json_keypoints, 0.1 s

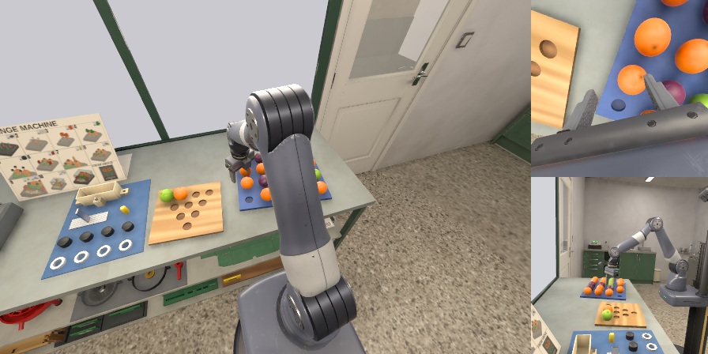R 571 69 98, 8 5 -100, 50 -86 -1, 70. Base. Camera 16 131 703, 63 -19 -75, -29 -96 0
{"arm": {"points": [561.5, 62.8, 217.4, 548.4, 108.3, 98.3, 593.8, 30.3, 97.7]}, "base": [0.0, 0.0, 0.000]}

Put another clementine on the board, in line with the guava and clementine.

{"arm": {"points": [560.4, 41.4, 211.3, 548.1, 86.1, 91.8, 591.5, 6.9, 91.7]}, "base": [-0.1, 0.1, 0.000]}
